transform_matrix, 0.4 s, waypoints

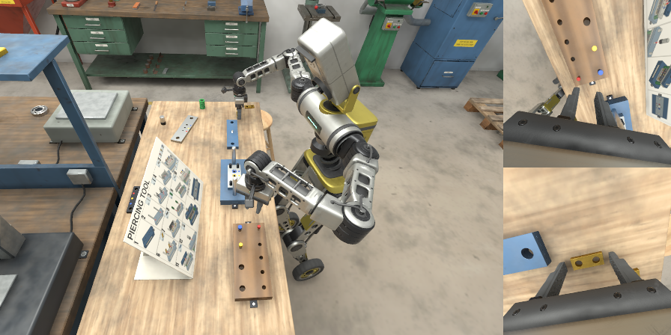R 241 -523 18, 0 0 -100, -25 -97 0, 78. L 419 218 177, 0 1 -100, 70 -71 0, 29. Base. Camera 631 694 921, -26 -64 -73, -95 32 5
right matrix: 0.970 -0.245 0.001 0.241 -0.245 -0.970 -0.001 -0.523 0.001 0.001 -1.000 0.018; gripper: 0.078
left matrix: 0.710 0.705 0.002 0.419 0.705 -0.710 0.007 0.218 0.006 -0.003 -1.000 0.177; gripper: 0.029
base: 0.000 0.000 0.000

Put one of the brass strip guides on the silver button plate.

right matrix: 0.972 -0.237 0.003 0.241 -0.237 -0.972 -0.002 -0.523 0.003 0.001 -1.000 0.014; gripper: 0.038
left matrix: 0.709 0.705 0.001 0.419 0.705 -0.709 0.007 0.218 0.006 -0.004 -1.000 0.176
